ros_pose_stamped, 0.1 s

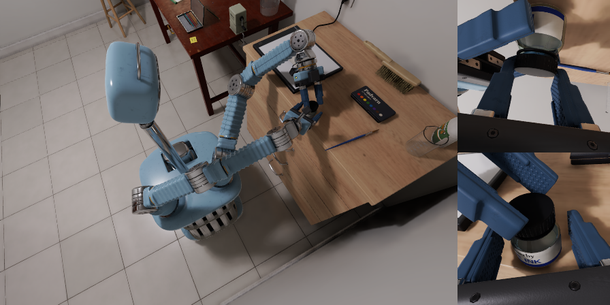R 130 576 30, -33 89 -30, 94 35 -1, 72. L 129 578 73, 75 -15 -64, 20 98 0, 43. Camera 458 109 745, -41 13 -90, 46 88 -8
right_pose: {position: {x: 0.1298, y: 0.5758, z: 0.0302}, orientation: {x: -0.463, y: -0.661, z: -0.335, w: 0.486}}
right_gripper: {position: 0.0720}
left_pose: {position: {x: 0.1293, y: 0.5782, z: 0.0729}, orientation: {x: 0.089, y: 0.902, z: -0.043, w: 0.421}}
left_gripper: {position: 0.0426}

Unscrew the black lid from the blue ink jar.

right_pose: {position: {x: 0.1285, y: 0.5809, z: 0.0300}, orientation: {x: -0.463, y: -0.660, z: -0.337, w: 0.486}}
left_pose: {position: {x: 0.1294, y: 0.5782, z: 0.0727}, orientation: {x: 0.089, y: 0.902, z: -0.043, w: 0.421}}
left_gripper: {position: 0.0328}
